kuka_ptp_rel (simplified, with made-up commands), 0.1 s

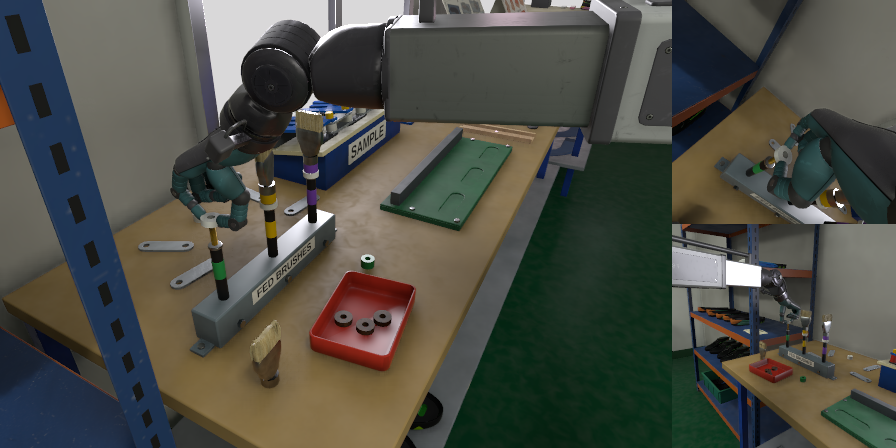R joints -14 87 140 -11 -51 19, 760 170 166, 0 0 -100, 100 0 0, 4, tips 18 30 104, 18 65 105, 7 33 76, -8 30 69, -17 31 62. Torso joints 702. Camera 382 533 480, 42 -74 -53, -87 -49 0

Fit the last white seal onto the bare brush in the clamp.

PTP_REL {A1 -0.01, A2 -0.10, A3 -0.1, A4 -0.02, A5 0.10, A6 0.03}
GRIP(0.0)
